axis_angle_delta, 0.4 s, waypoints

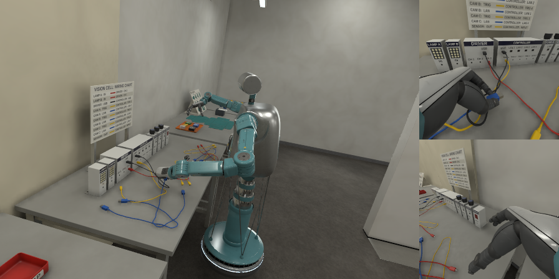R 517 -401 232, -23 63 -74, 94 35 0, 96, tips 15 -12 123, 21 106 124, 4 106 125. L 420 442 63, 9 -66 -74, -99 -13 0, 2, tips 18 -35 123, 16 -60 125, 6 -45 63. Base. Camera 22 1563 694, 16 -94 -31, -97 -22 14

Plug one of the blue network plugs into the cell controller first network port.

right position: 0.0 0.0 0.0; thumb: 0.0 0.0 0.0; index: 0.0 0.0 0.0; middle: 0.0 0.0 0.0
left position: 3.7 -8.5 2.9; rotation: 0.11 -0.10 0.99 25.5; gripper: 0.0; thumb: 0.0 -3.1 -1.5; index: 0.6 3.1 -1.6; middle: 0.0 0.0 0.1
base: 0.0 0.0 0.0
